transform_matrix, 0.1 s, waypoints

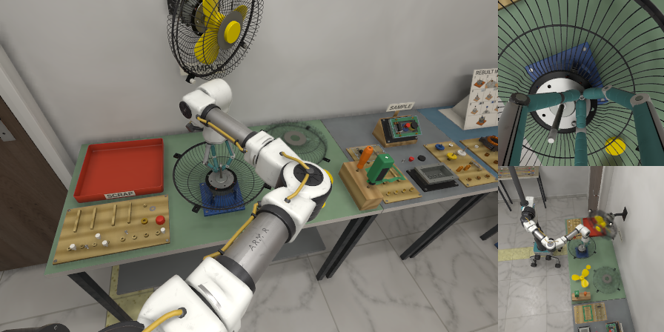R 645 -298 926, 0 0 -100, 74 -67 0, 5, tips 0 -8 199, 9 5 199, -7 4 199. Base. Camera 9 -314 1601, 69 -10 -72, -9 -99 6
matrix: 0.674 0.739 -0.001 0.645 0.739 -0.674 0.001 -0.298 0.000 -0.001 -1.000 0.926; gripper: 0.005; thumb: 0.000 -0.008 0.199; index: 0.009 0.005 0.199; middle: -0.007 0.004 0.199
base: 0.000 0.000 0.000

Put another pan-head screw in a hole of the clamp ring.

gripper: 0.000; thumb: 0.000 -0.004 0.198; index: 0.004 0.002 0.197; middle: -0.002 0.002 0.197
